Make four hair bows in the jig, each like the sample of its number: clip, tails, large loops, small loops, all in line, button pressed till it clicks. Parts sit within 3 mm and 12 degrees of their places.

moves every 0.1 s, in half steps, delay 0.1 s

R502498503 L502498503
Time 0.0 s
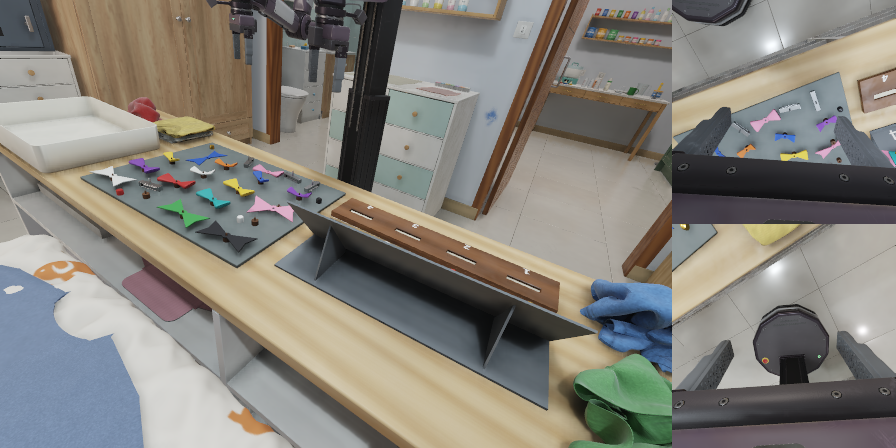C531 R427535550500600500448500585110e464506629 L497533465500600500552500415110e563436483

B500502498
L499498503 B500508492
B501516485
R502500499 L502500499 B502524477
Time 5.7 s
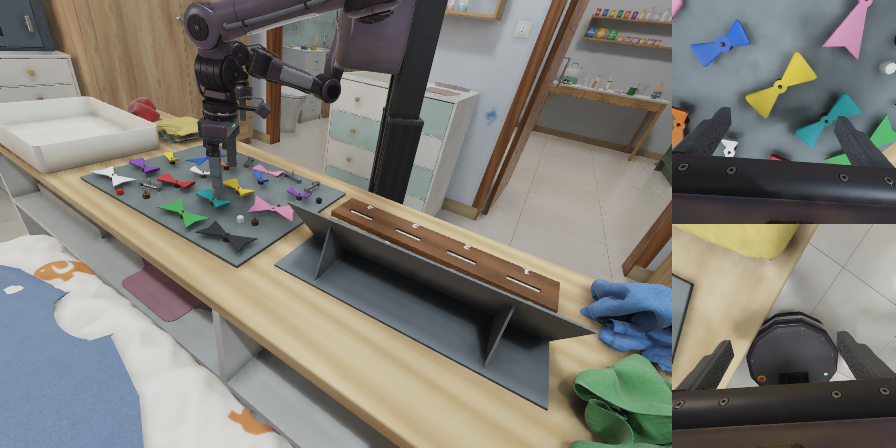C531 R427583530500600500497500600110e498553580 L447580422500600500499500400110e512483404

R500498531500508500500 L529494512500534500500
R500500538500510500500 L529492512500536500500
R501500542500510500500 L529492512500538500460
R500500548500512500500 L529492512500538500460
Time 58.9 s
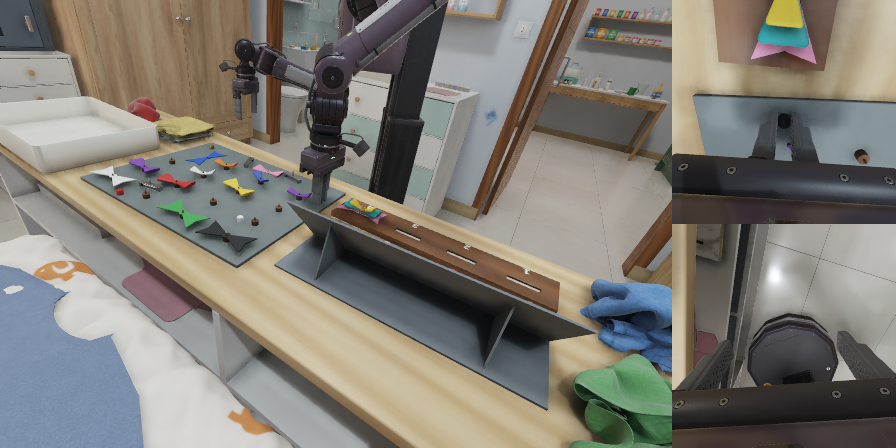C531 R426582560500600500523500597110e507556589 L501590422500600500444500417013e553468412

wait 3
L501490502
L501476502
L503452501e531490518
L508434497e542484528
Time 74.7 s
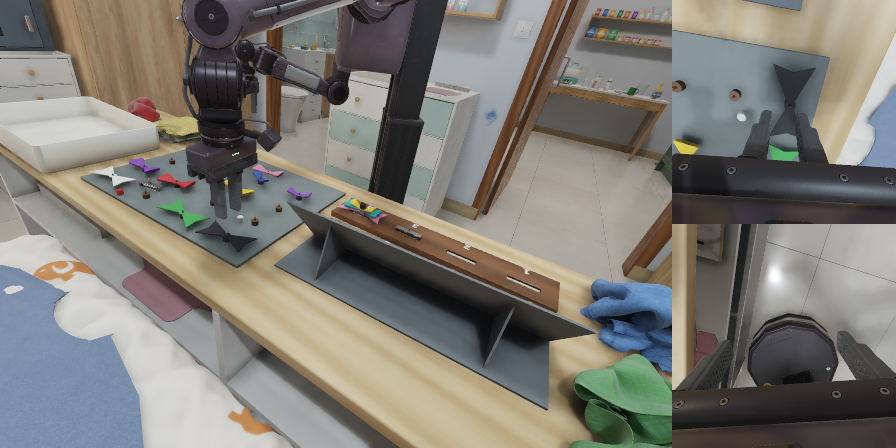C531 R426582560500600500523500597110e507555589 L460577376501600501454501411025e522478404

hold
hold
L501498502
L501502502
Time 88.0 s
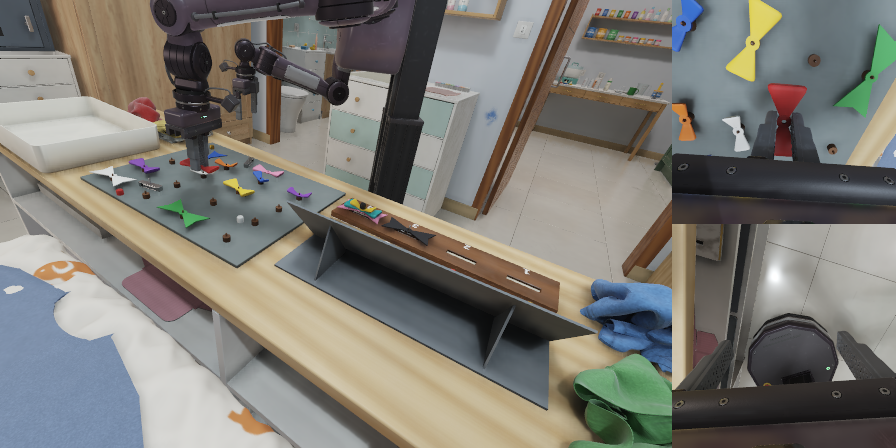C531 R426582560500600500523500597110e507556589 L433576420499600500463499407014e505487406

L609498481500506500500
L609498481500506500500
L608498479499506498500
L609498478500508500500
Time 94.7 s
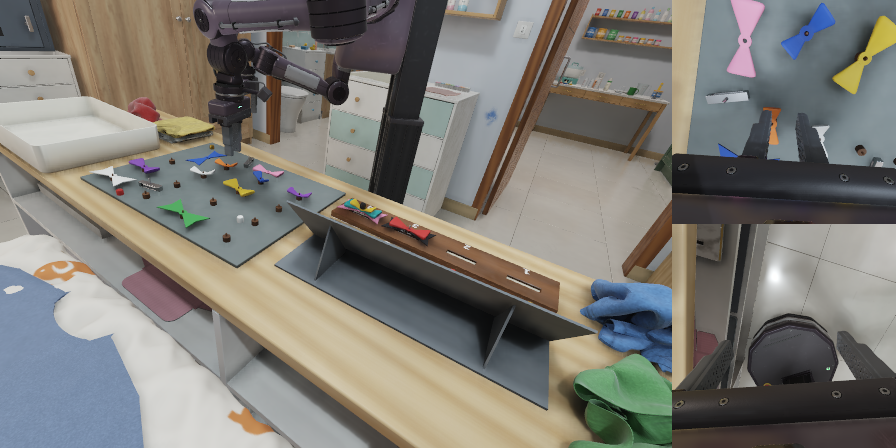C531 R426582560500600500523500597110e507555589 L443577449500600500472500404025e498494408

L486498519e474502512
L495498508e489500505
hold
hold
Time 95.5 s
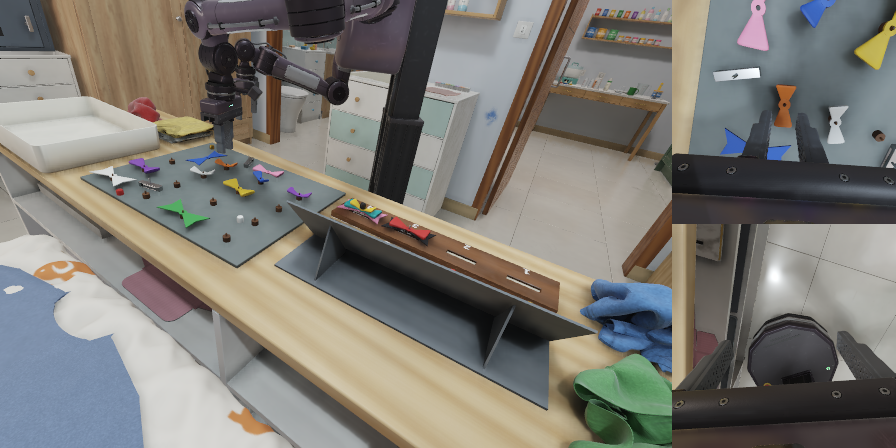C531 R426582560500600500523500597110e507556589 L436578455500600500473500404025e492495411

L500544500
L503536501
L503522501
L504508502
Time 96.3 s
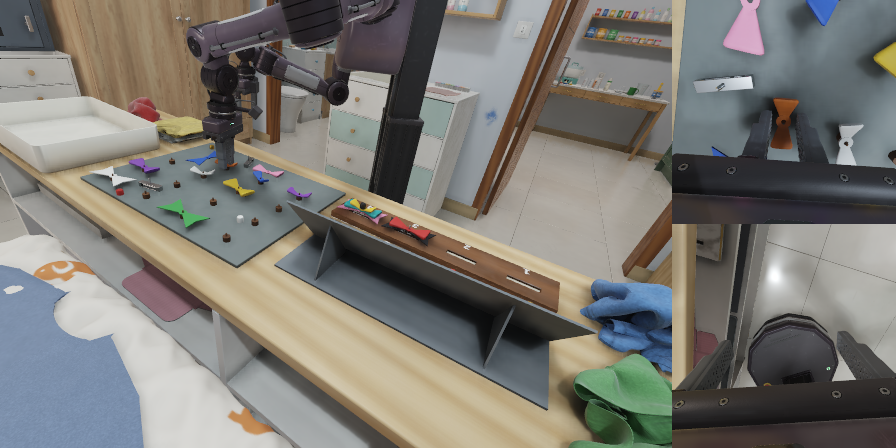C531 R426582560500600500523500597110e507556589 L437589455500600500474500404025e491496412

L501498502500500500492
hold
hold
L501498502500500500492
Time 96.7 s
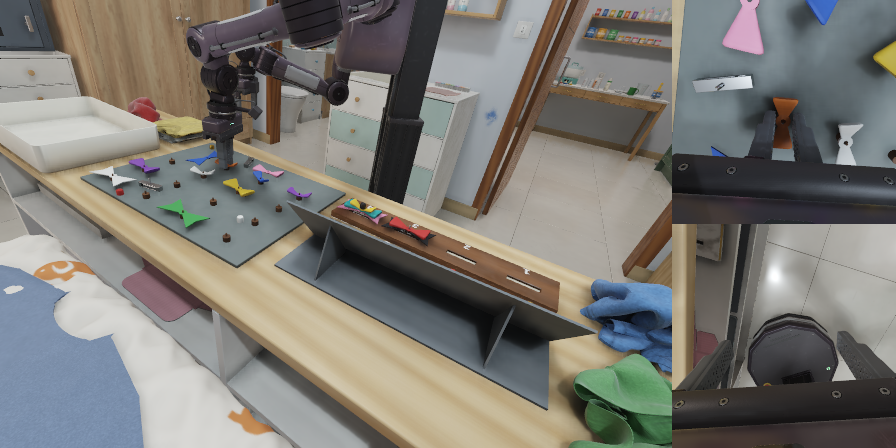C531 R426582560500600500523500597110e507556589 L437589455500600500474500404017e491496412

hold
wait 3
L503498501500500500494
hold
hold
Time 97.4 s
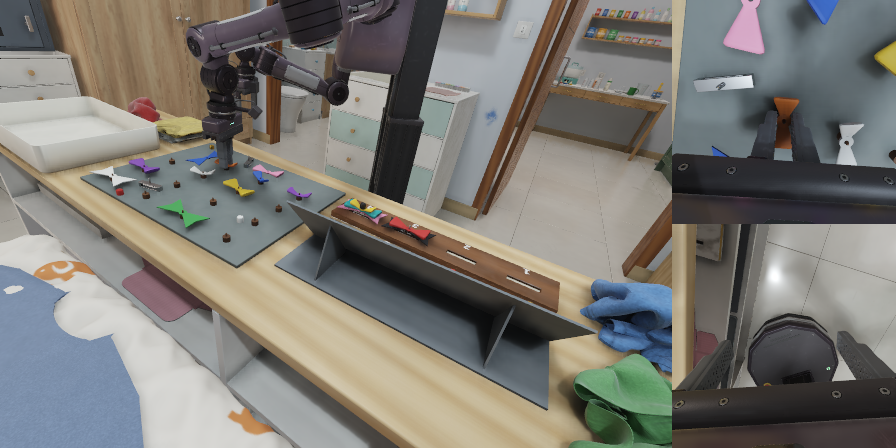C531 R426582560500600500523500597110e507556589 L436589455500600500473500404014e491496412

L503486501
L503470501
L508444495
L519432485498502501500e521462484
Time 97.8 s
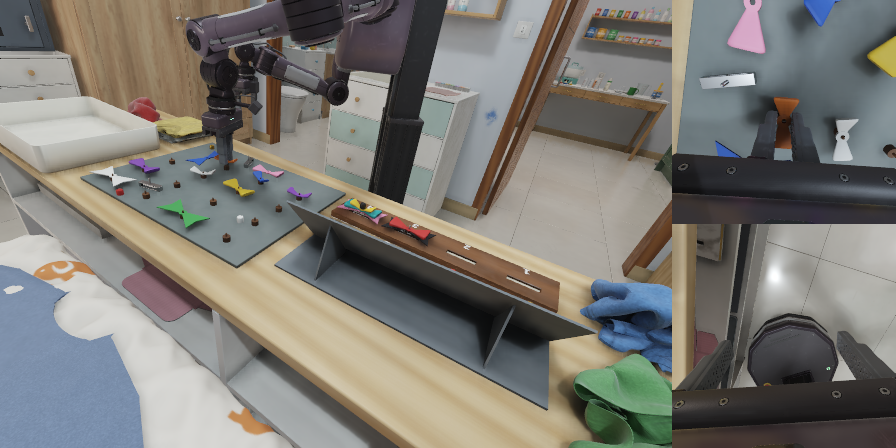C531 R426582560500600500523500597110e507556589 L437585455501600500473500404014e491495411

L545452462500504500500e550458475
L568482440500506500500
L581498430500508500500
L581500430500510500500
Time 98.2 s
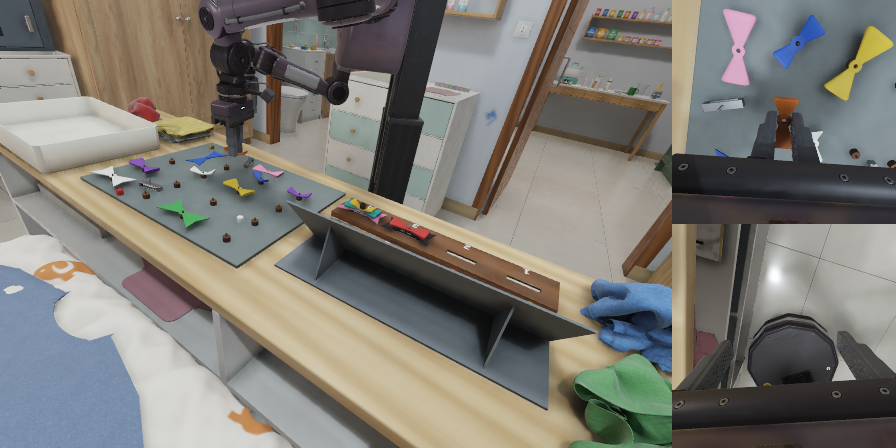C531 R426582560500600500523500597110e507555589 L448576445500600500470500405014e503488406

L581498430500508500500
L578498429500508500500
L579498431500508500500
L579498431500508500500
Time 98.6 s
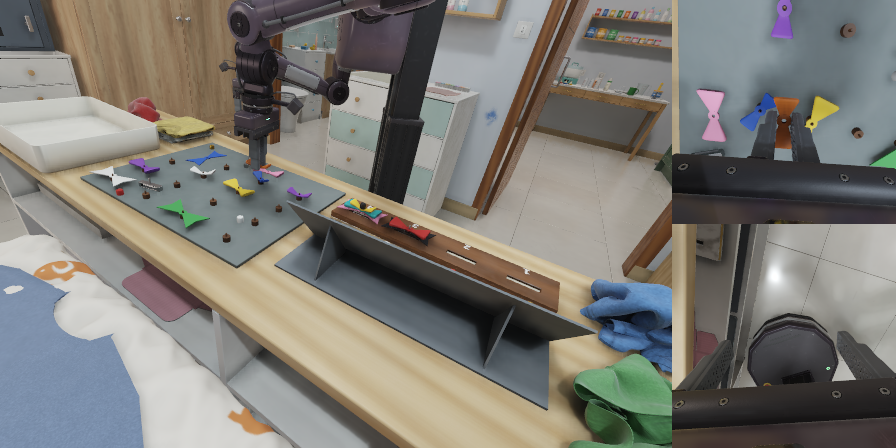C531 R426582560500600500523500597110e507555589 L465577429500600500464500407014e526480404

L583498433500508500500
L588498437500508500500
L592498444498508501500e578464533
L596498453497508499500e573466536
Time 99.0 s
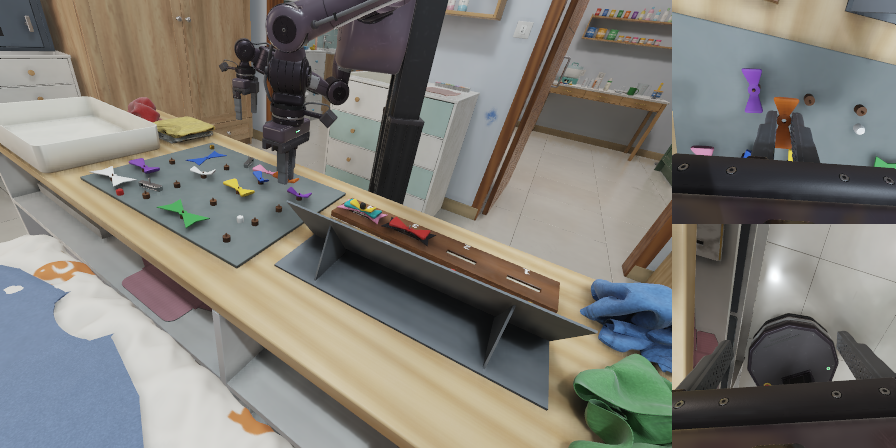C531 R426582560500600500523500597110e507555589 L481577416500600500459500409014e545471408

L598498461500508500500e566464541
L602498466500508500500e560464545
L603498468500508500500e557462549
L602498471500508500500e546468546
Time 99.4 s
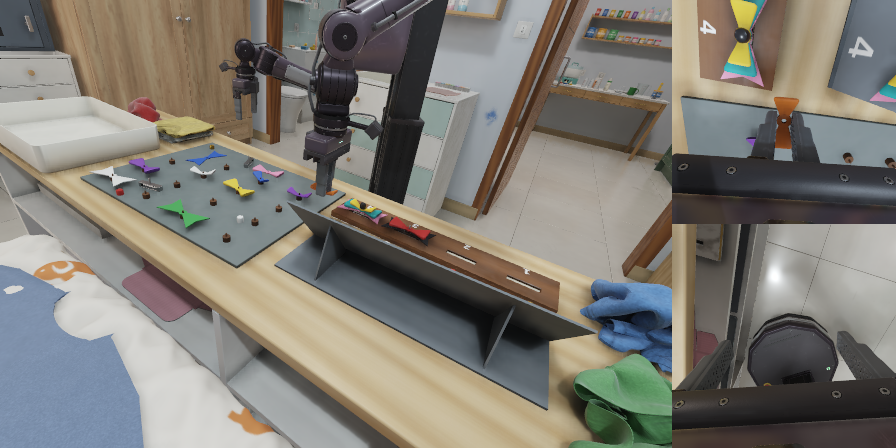C531 R426582560500600500523500597110e507555589 L505577405500600500452500412014e561462418

L604498469500508500500e542466547
L605500471500510500500
L602504471500508500500e506458527
L600510472499508498500e478448510
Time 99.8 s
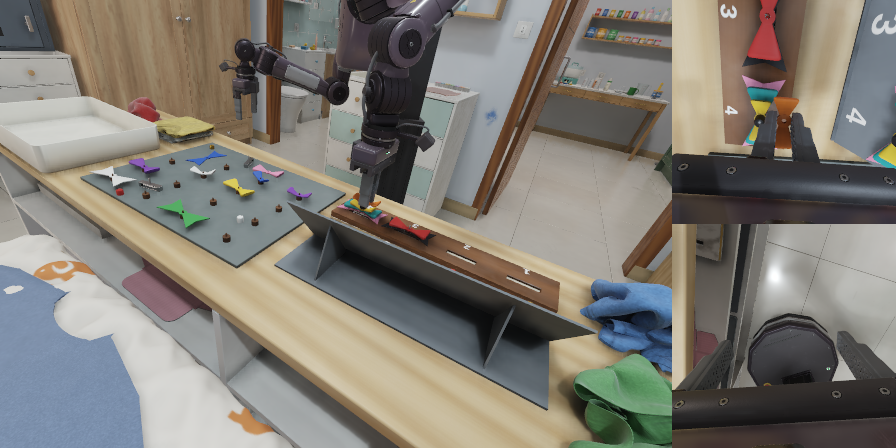C531 R426582560500600500523500597110e507556589 L528577399500600500446500416014e570455428

L590514474e467456497
L574512479498502501500e469472492
L554508484e475484490
L534502490e484492494
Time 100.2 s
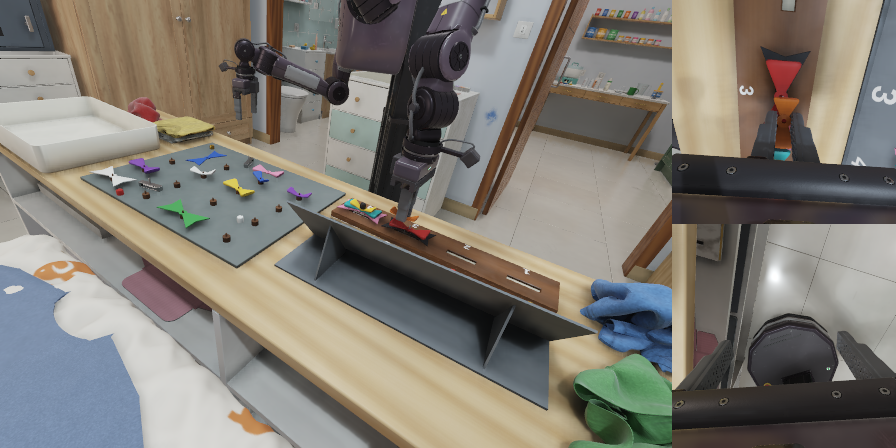C531 R426582560500600500523500597110e507556589 L546580393500600500444500417014e565446429

L517500496
hold
hold
L499506503
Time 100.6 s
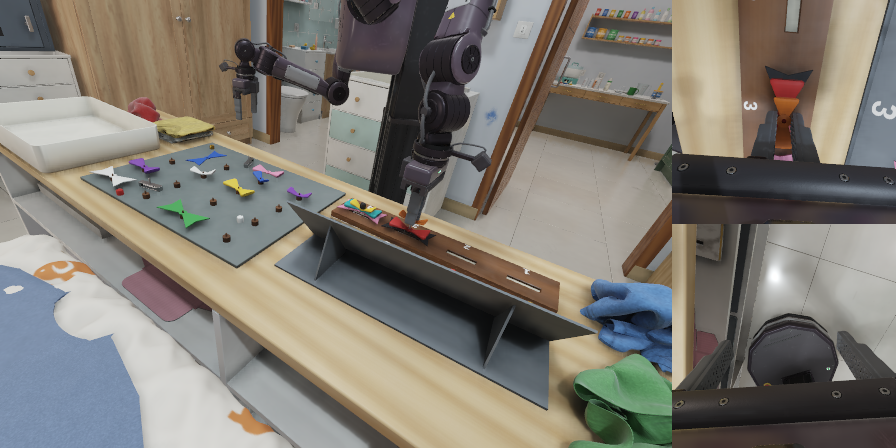C531 R426582560500600500523500597110e507556589 L549580392500600500444500417014e563445428

L499512503
L501514502
L503512501
L503510501
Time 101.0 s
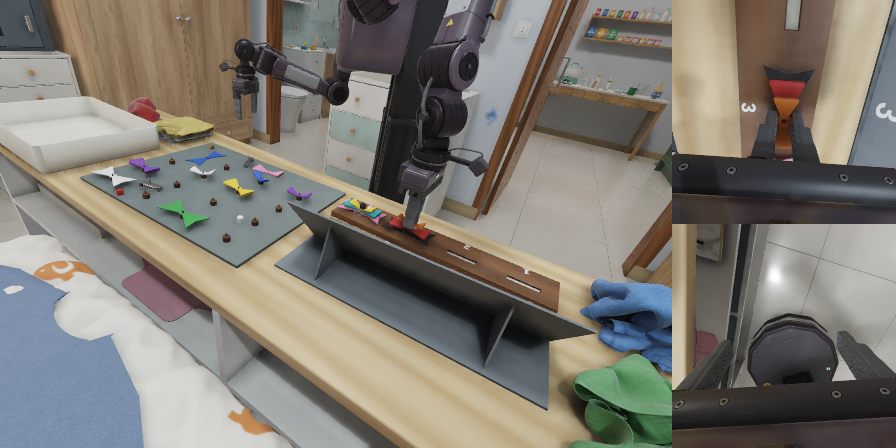C531 R426582560500600500523500597110e507556589 L549583392500600500444500417014e563446427

L501508502
hold
L501502502
hold
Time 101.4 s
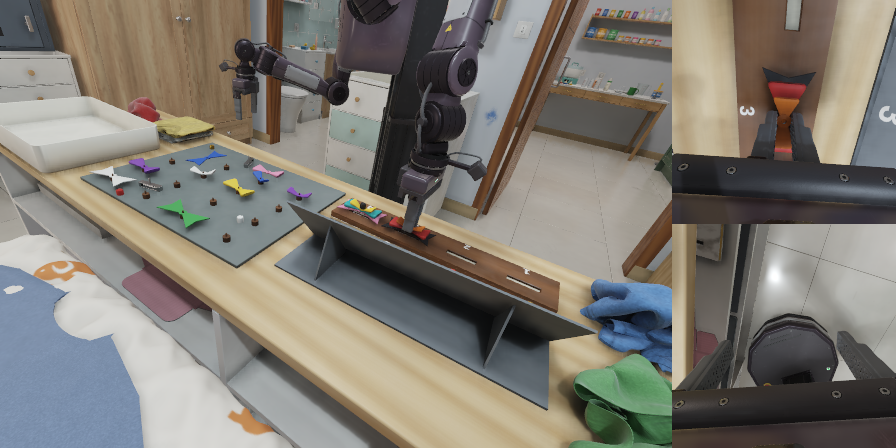C531 R426582560500600500523500597110e507556589 L549584392500600500444500417014e562448426

hold
L501498502500500500511
hold
hold
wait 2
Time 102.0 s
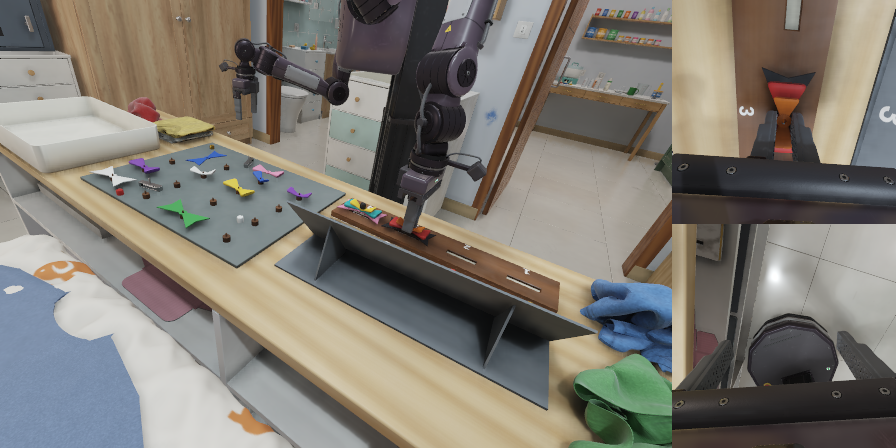C531 R426582560500600500523500597110e507556589 L549585392500600500444500417021e562448425

hold
L502496503
L502482503
L497468502e488472508
L470462509e474464504
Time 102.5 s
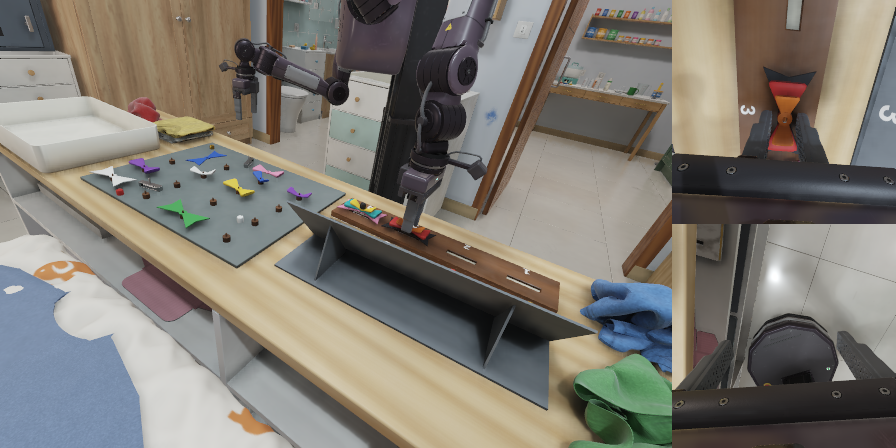C531 R426582560500600500523500597110e507556589 L549583392500600500444500417025e562447426

L441464519
L416478525
L404492528
L398500529
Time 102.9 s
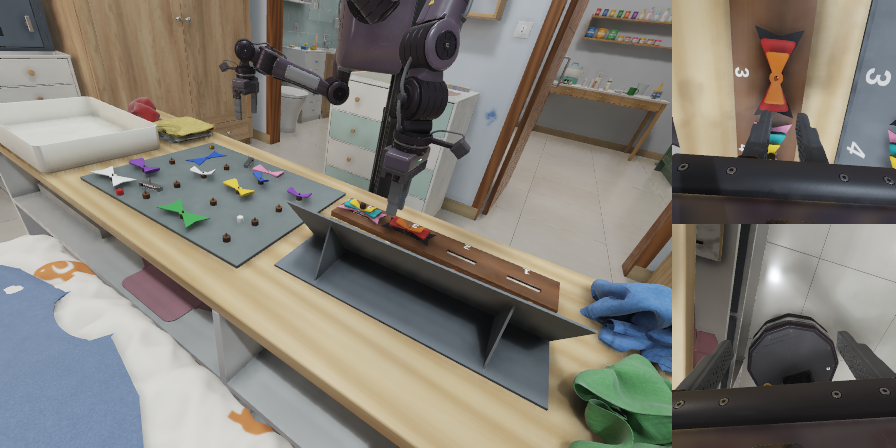C531 R426582560500600500523500597110e507556589 L537576395500600499444500417025e558441427

L398500527
L398500527
L397498525
L396498523
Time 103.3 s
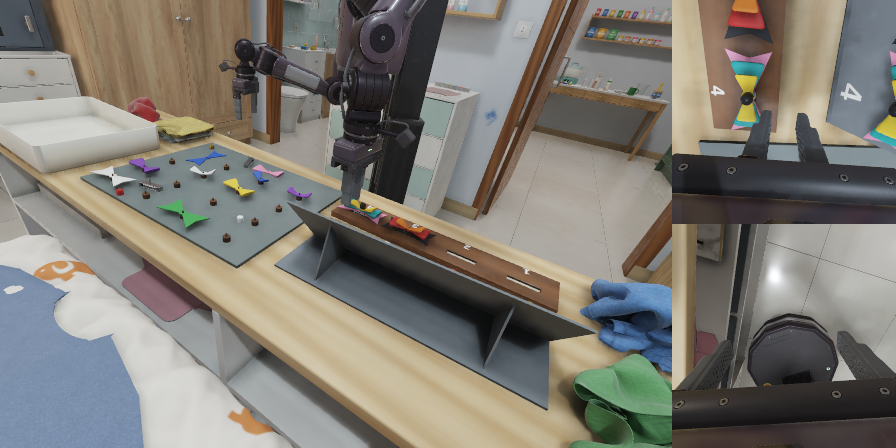C531 R426582560500600500523500597110e507556589 L514577401500600500444500417025e552445421

L396498516
L397500499e457556459
L398500482e454562461
L399498472
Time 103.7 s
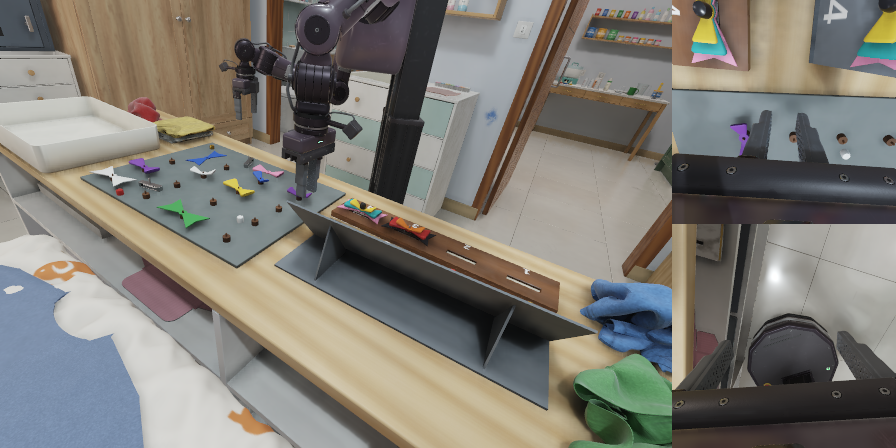C531 R426582560500600500523500597110e507556589 L491576403500600500444500417025e544455412

L402498470
L412498470
L426498473
L450498482
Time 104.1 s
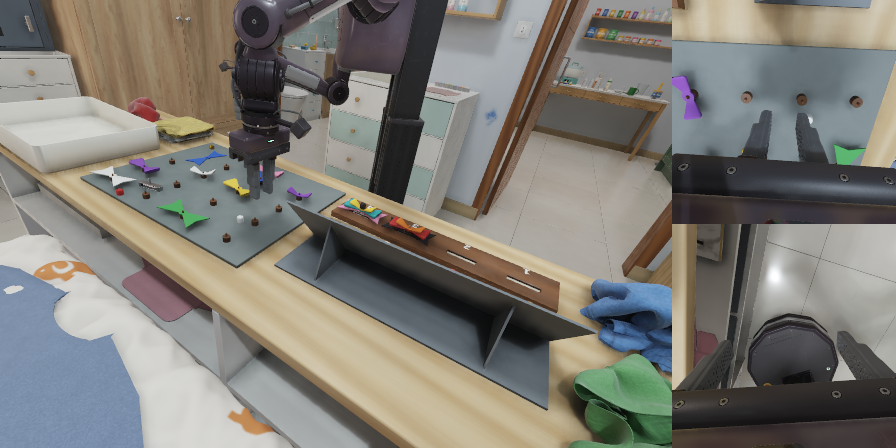C531 R426582560500600500523500597110e507556589 L469577396500600500444500417025e532468406

L472498489
L488496496
hold
L501498502
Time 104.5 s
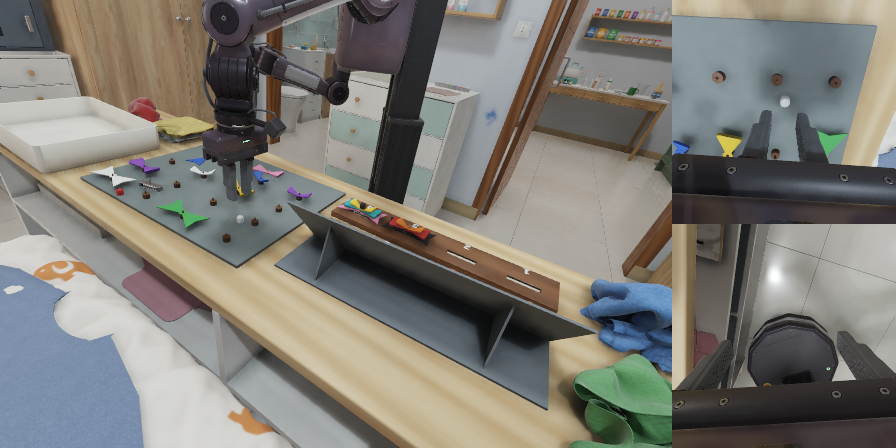C531 R426582560500600500523500597110e507556589 L461577393500600500444500417025e527474404

hold
L501500502
L503510501
L503522501
L503536501500498500500
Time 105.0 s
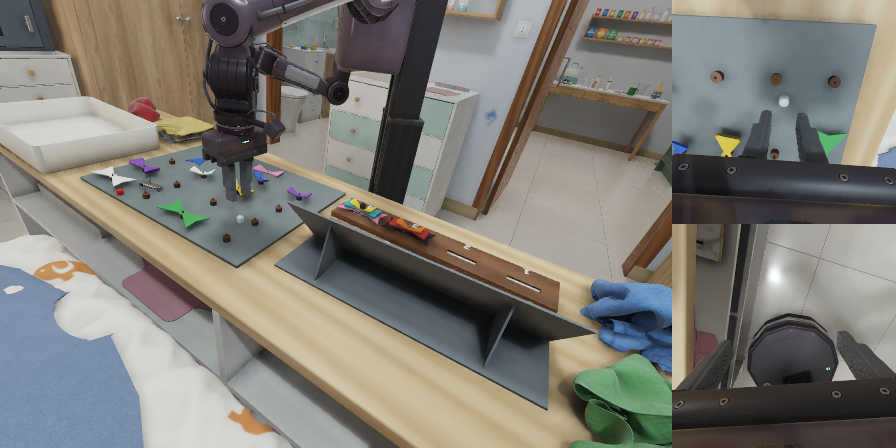C531 R426582560500600500523500597110e507556589 L461578393500600500444500417025e526474404

L503546501
L501544502
L501532502
L501520502
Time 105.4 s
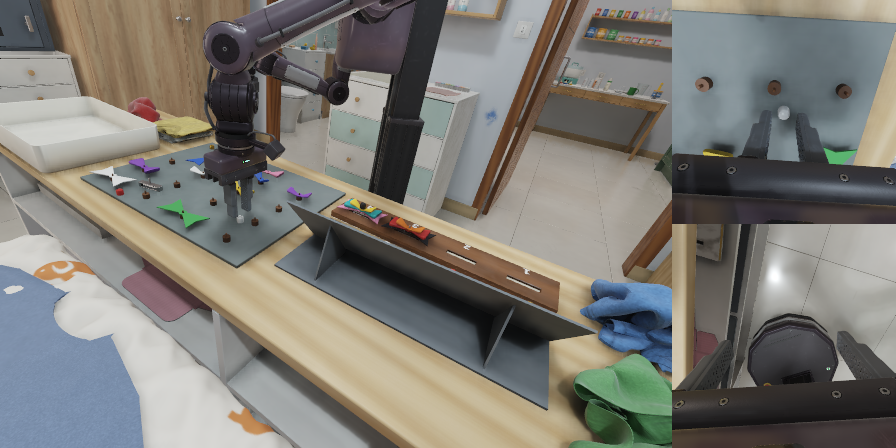C531 R426582560500600500523500597110e507556589 L461587393500600500445500417025e523478404

L503512501
hold
L502500503
hold
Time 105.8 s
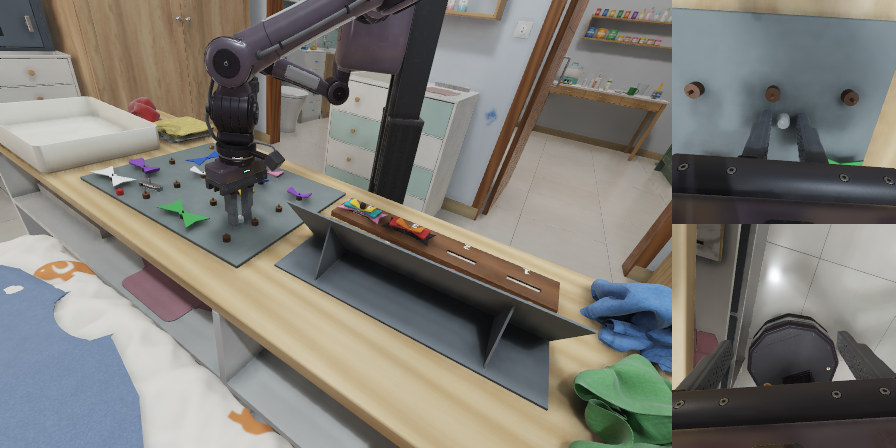C531 R426582560500600500523500597110e507556589 L461590392500600500445500417025e522480404

L501498502500500500482
hold
hold
hold
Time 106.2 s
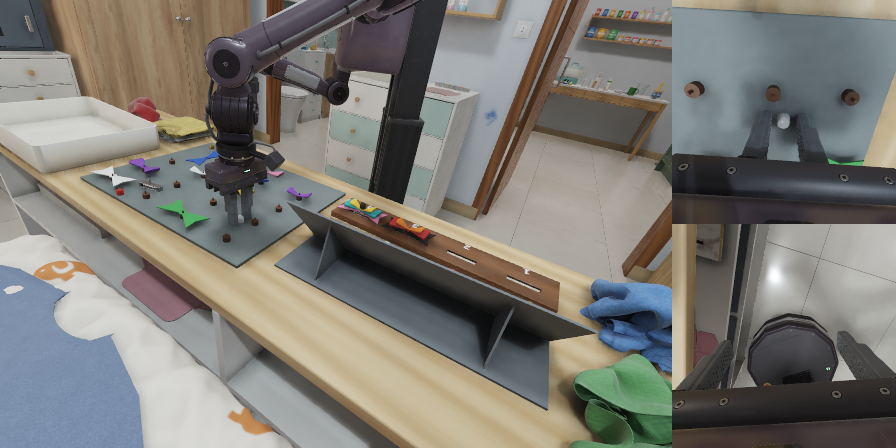C531 R426582560500600500523500597110e507556589 L461591393500600500445500417025e522480404

hold
hold
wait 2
L503486501
L504470502
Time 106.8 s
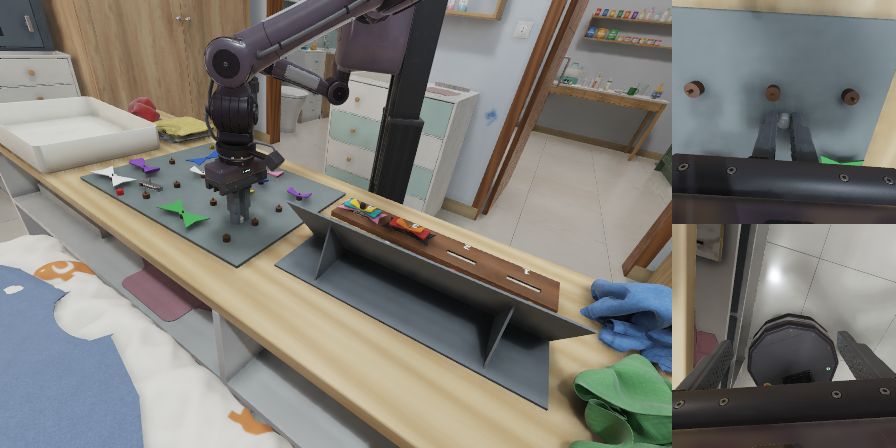C531 R426582560500600500523500597110e507556589 L461591393500600500445500417013e522480404

L504442502
L510426505
L543444520
L578474533
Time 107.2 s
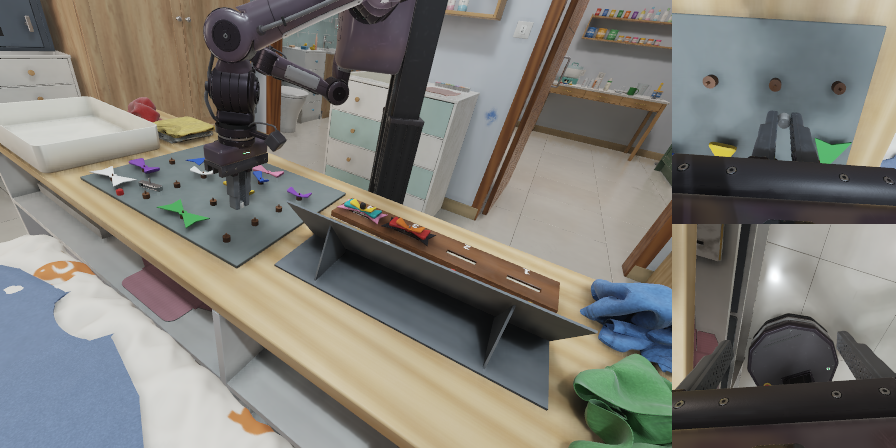C531 R426582560500600500523500597110e507556589 L462580393500600499445500417013e526474404

L597490538e561440521
L602496537e557444526
L600498534e554446529
L601498528e548446534
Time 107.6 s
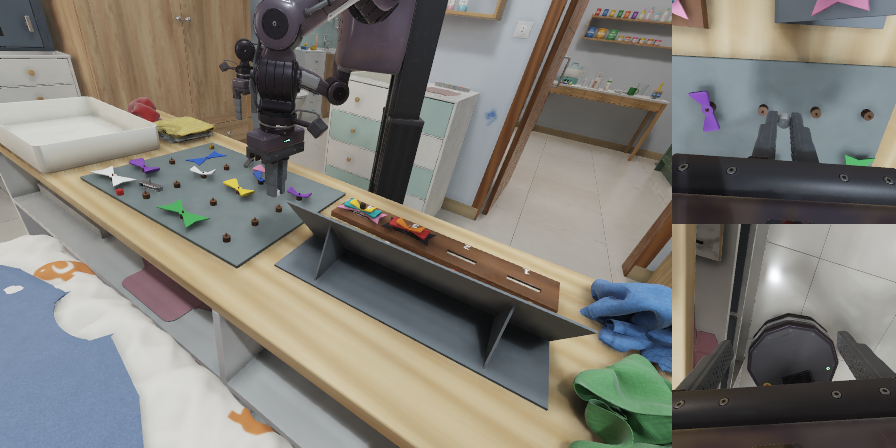C531 R426582560500600500523500597110e507556589 L478576399500600499445500417013e539460409

L600498512
L604498496
L605498486
L604500481
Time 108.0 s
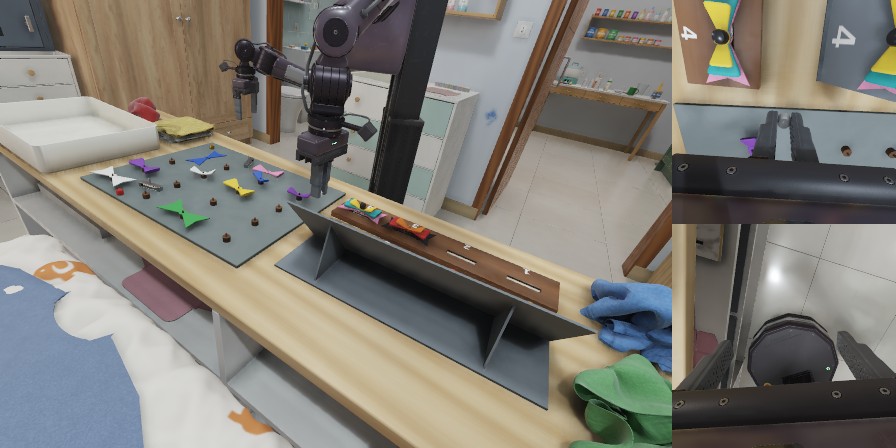C531 R426582560500600500523500597110e507556589 L503576403500600500445500417013e549449417

L604500477
L603498475e527480528
L601502476
L599508477
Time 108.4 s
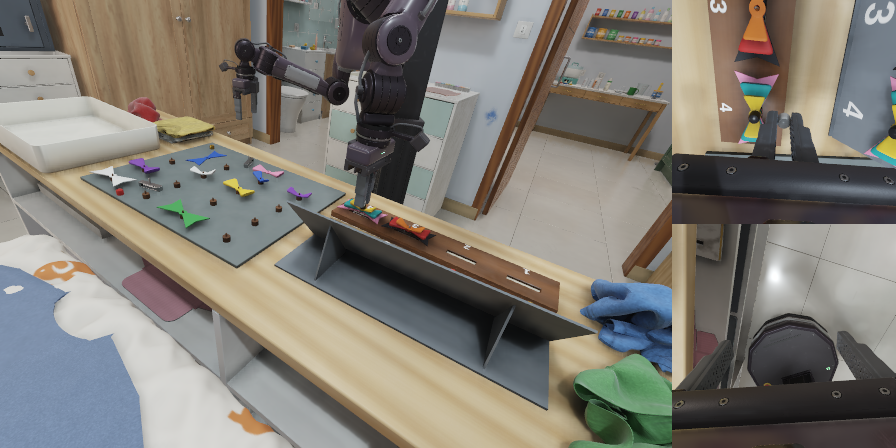C531 R426582560500600500523500597110e507556589 L523577399500600500445500417013e555442424

L590510478
L574510482
L552506488
L532502494
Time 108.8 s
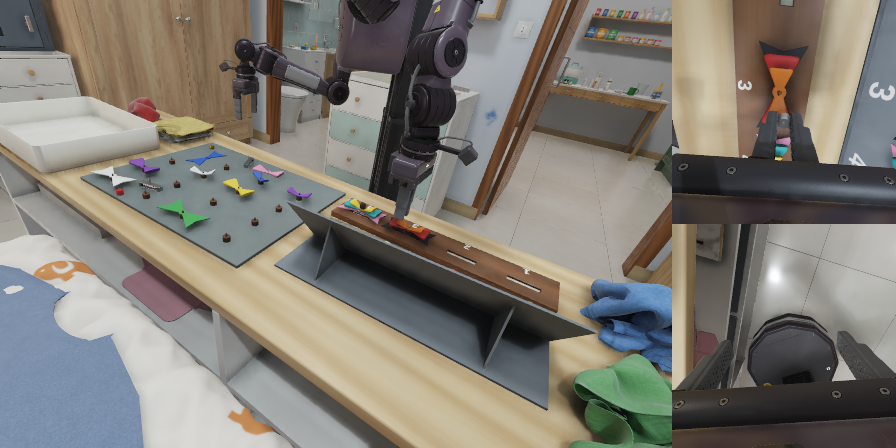C531 R426582560500600500523500597110e507555589 L545579393500600500445500417013e558442426

L515498498
hold
hold
L501500502500502500500
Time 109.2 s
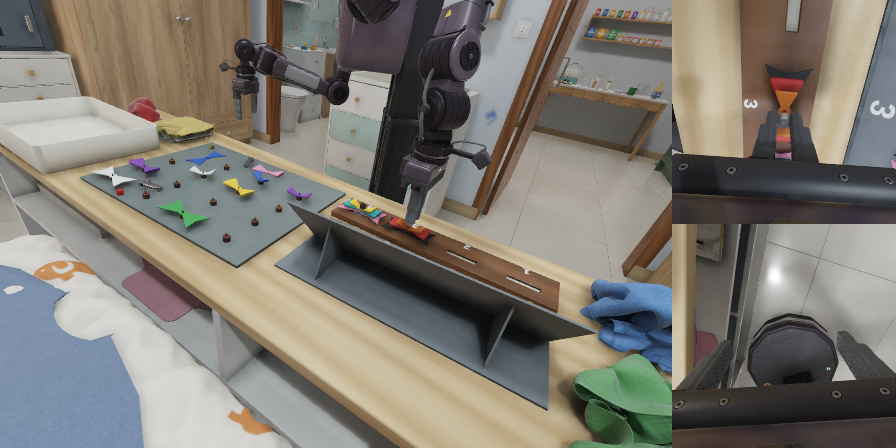C531 R426582560500600500523500597110e507555589 L549579392500600500445500417013e558442426

hold
hold
L501506502
L501512502
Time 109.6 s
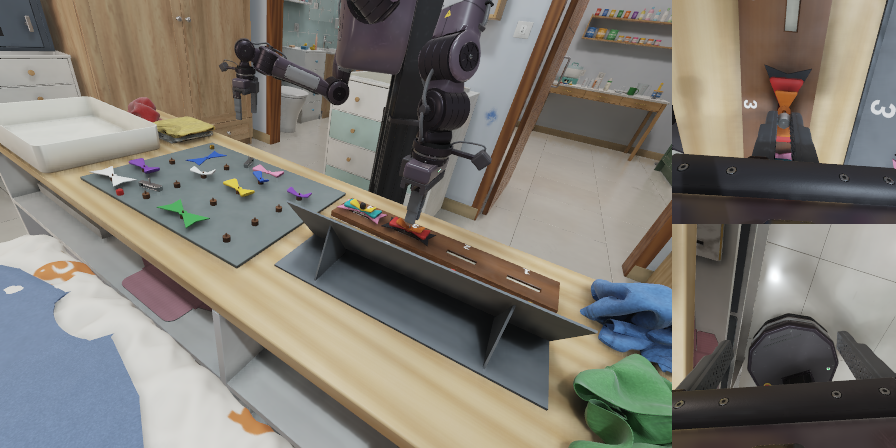C531 R426582560500600500523500597110e507555589 L549580392500600500444500417013e558442426

L501514502
L501510502
L503506501
hold
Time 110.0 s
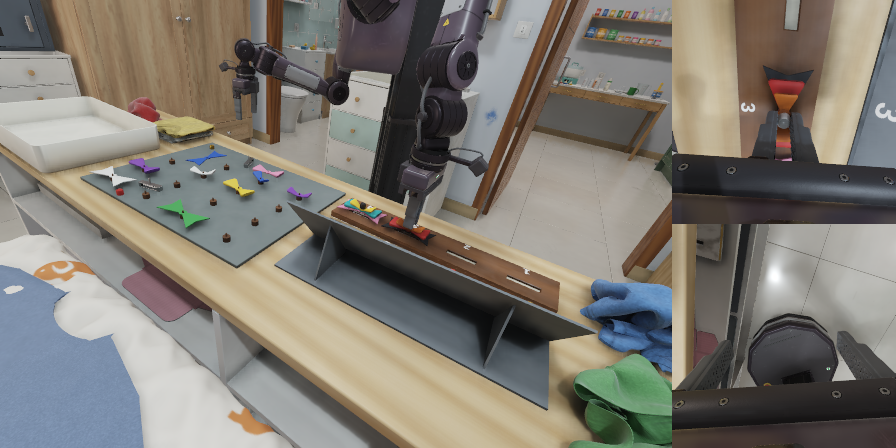C531 R426582560500600500523500597110e507555589 L549582392500600500444500417013e558444424

hold
hold
L501502502
L501506502
L501508502
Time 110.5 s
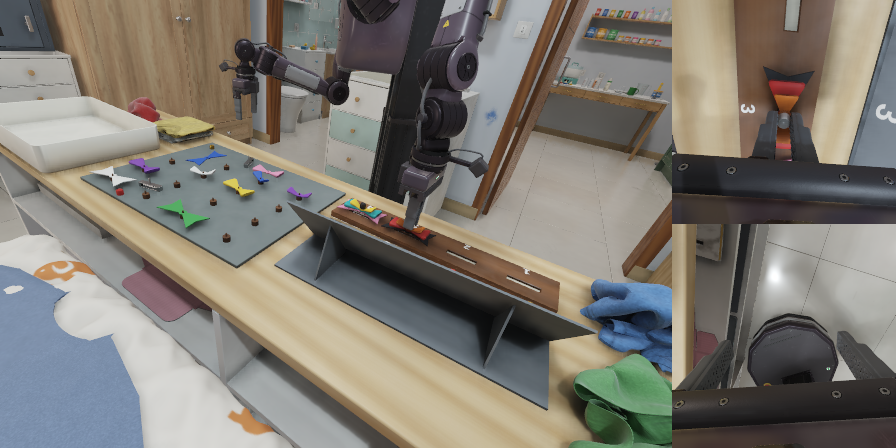C531 R426582560500600500523500597110e507555589 L549583392500600500444500417013e558445424

L502510503
hold
L501508502
hold
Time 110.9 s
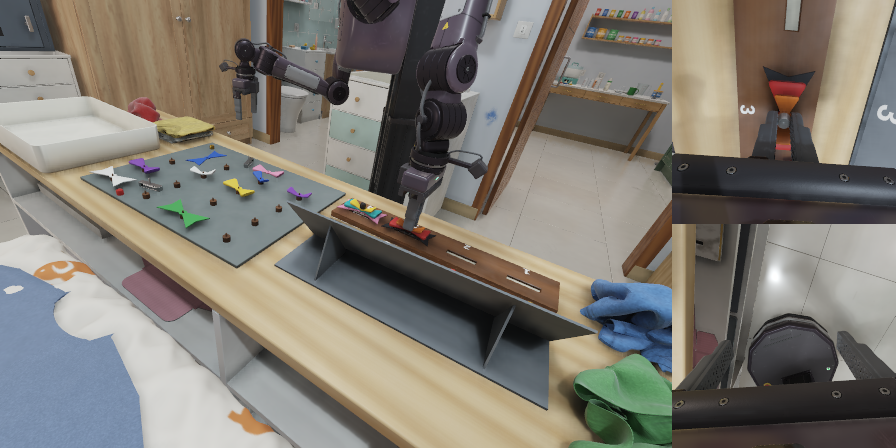C531 R426582560500600500523500597110e507555589 L549583392500600500444500417013e558445424

hold
L501504502
L501500502
L501496502
L501492502
hold
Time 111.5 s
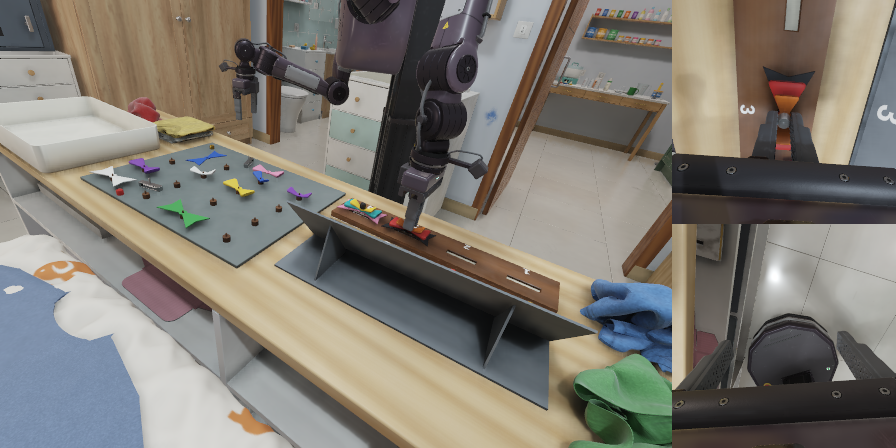C531 R426582560500600500523500597110e507556589 L549583392500600500444500417013e558445424

hold
hold
hold
L501502502
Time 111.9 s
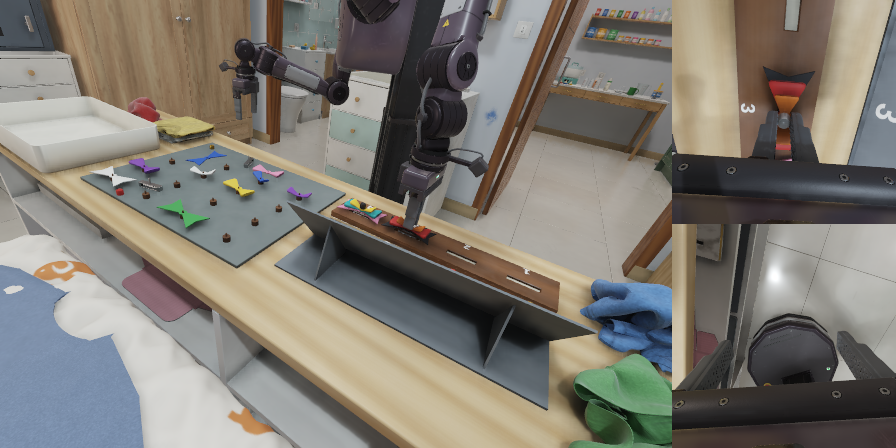C531 R426582560500600500523500597110e507556589 L549583392500600500444500417013e558444424

L502504503500500500512
hold
L501500502
hold
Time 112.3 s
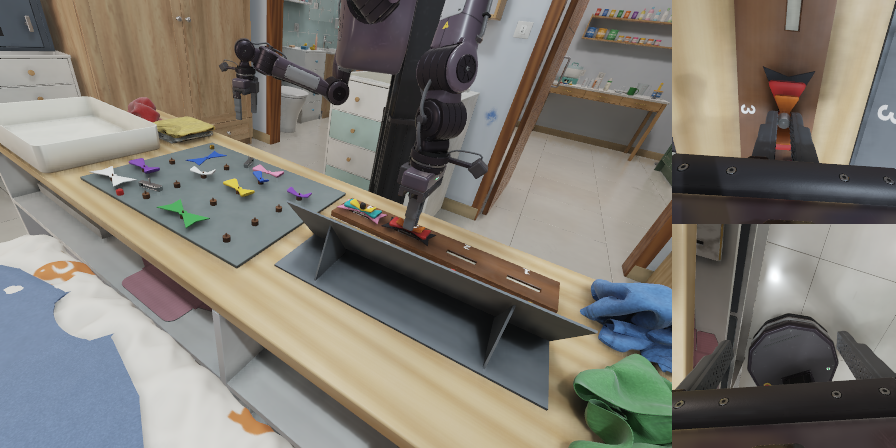C531 R426582560500600500523500597110e507555589 L549583392500600500444500417016e558445424

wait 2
L501496502
L501482502
L496466505
L465466515500510500500e501478516
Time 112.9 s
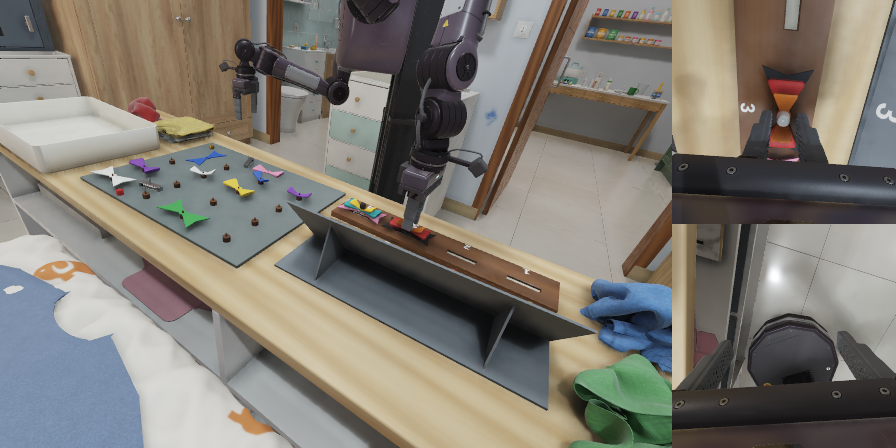C531 R426582560500600500523500597110e507555589 L548582392500600500444500417025e558444424

L427474527500520500500e490484506
L406486534500524500500
L398496537500526500500
L396500538500528500500
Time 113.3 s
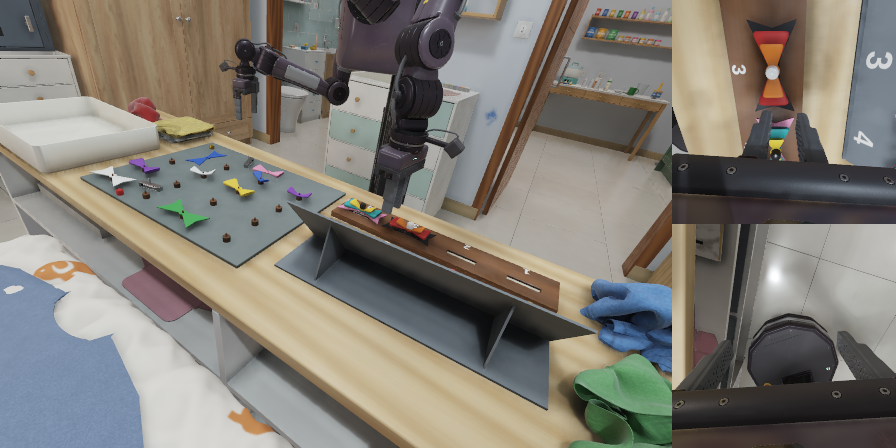C531 R426582560500600500523500597110e507556589 L535576396500600500434500425025e555440426

L396500538501528502500
L398498537501528502500
L395498536498528501500
L396500538500528500500
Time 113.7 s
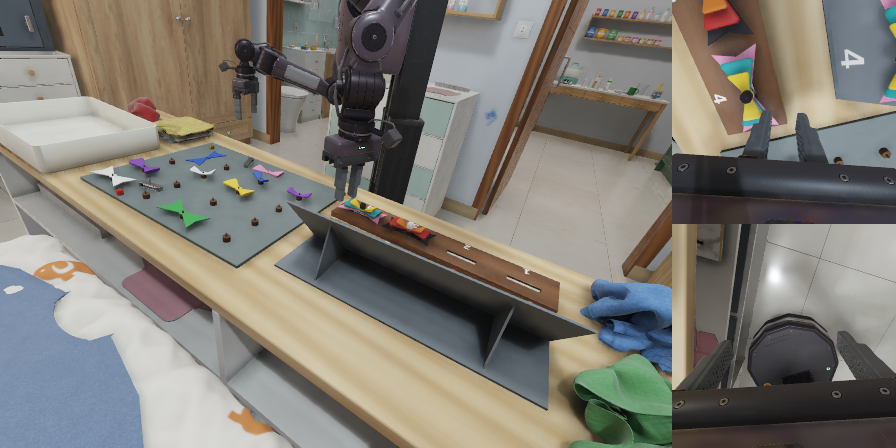C531 R426582560500600500523500597110e507556589 L511576404500600500420500440025e549443420

L397500539500528500500e463550460
L399498546500528500500
L404498554500528500500
L409498562500528500500
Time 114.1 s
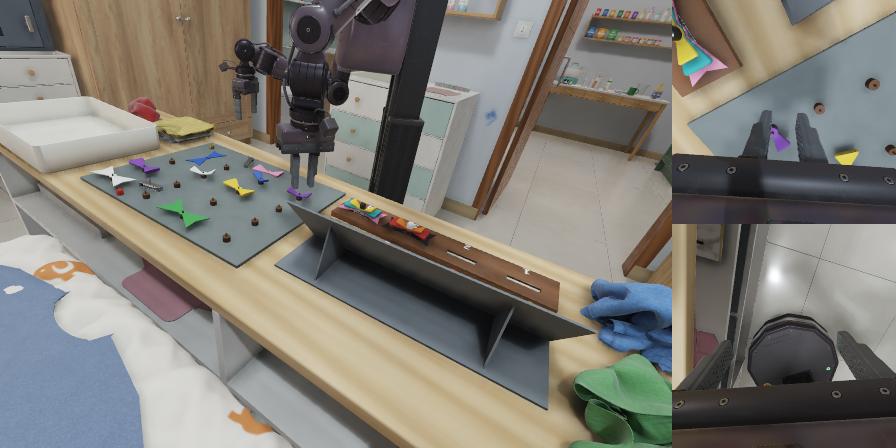C531 R426582560500600500523500597110e507556589 L488576413500600500409500459025e540453412

L414498569498528501500
L421500577498528501500
L428500584500526500500
L434498590500526500500
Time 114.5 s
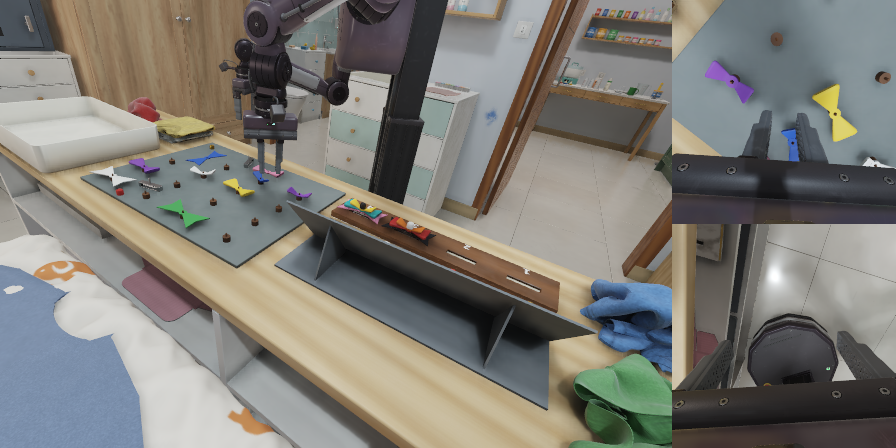C531 R426582560500600500523500597110e507556589 L471576425500600499403500477025e528470405

L440498593501528502500
L456498583500524500500
L471500570500518500500e434554516
L475500566500516500500e436522515
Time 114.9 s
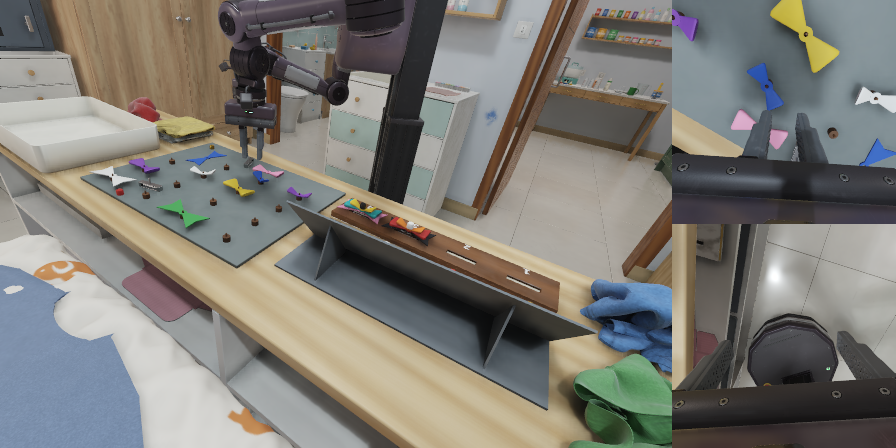C531 R426582560500600500523500597110e507556589 L456576446500600500400500499025e513492405

L477498569498514501500e428508517
L481498578500508500500e421504524
L485498566e436500522
L492498543e458494515
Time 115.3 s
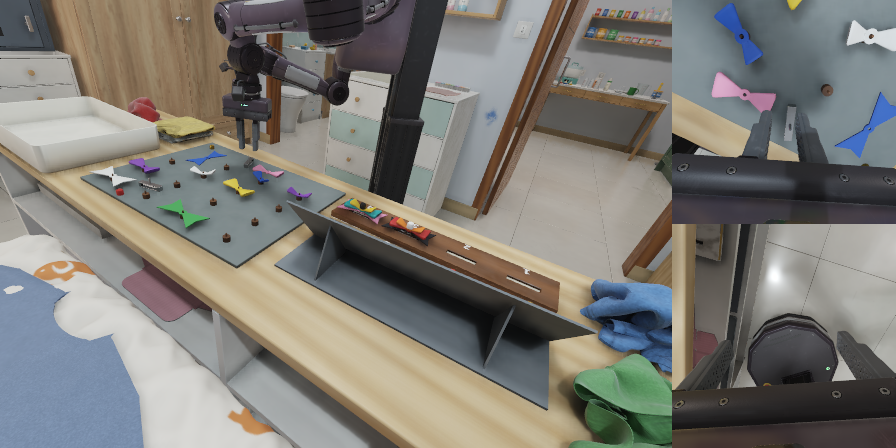C531 R426582560500600500523500597110e507556589 L450577462500600500400500509025e497495409

L500498522
hold
L502498503
hold
